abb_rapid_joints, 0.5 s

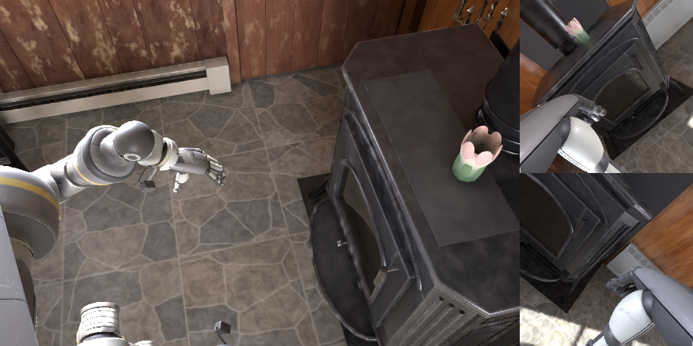R joints 121 29 -127 121 -148 69 -66, 594 -64 766, 0 0 -100, 100 0 0, 81, tips 13 -10 103, 18 89 104, 3 90 105, -11 90 102, -24 88 86. L joints 19 37 23 142 42 -97 17, 503 322 871, 0 0 -100, -100 0 0, 81, tips 13 10 103, 18 -89 104, 3 -89 105, -11 -90 102, -24 -88 86. Torso joints 144. Camera 544 -237 1738, 9 54 -84, 98 -21 -2
T_ROB_R: MoveAbsJ [121.0,29.2,-126.5,120.6,-148.1,68.9,-65.9], vmax, fine, tool0;
T_ROB_R: g_MoveTo 80.6;
T_ROB_R: Set_thumb [12.5,-10.3,103.3];
T_ROB_R: Set_index [17.8,89.0,104.3];
T_ROB_R: Set_middle [3.3,89.6,105.3];
T_ROB_R: Set_ring [-10.6,89.9,102.2];
T_ROB_R: Set_little [-23.7,87.8,85.8];
T_ROB_L: MoveAbsJ [18.7,37.3,22.8,142.3,42.0,-96.5,17.0], vmax, fine, tool0;
T_ROB_L: g_MoveTo 80.6;
T_ROB_L: Set_thumb [12.6,10.3,103.3];
T_ROB_L: Set_index [17.8,-89.0,104.3];
T_ROB_L: Set_middle [3.4,-89.5,105.3];
T_ROB_L: Set_ring [-10.6,-90.1,102.1];
T_ROB_L: Set_little [-23.7,-87.8,85.8];
Set_torso [143.9];

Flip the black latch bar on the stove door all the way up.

T_ROB_R: MoveAbsJ [124.0,30.2,-125.5,123.3,-147.1,70.8,-66.2], vmax, fine, tool0;
T_ROB_L: MoveAbsJ [17.9,39.5,23.9,143.4,43.6,-95.0,19.1], vmax, fine, tool0;
Set_torso [133.8];
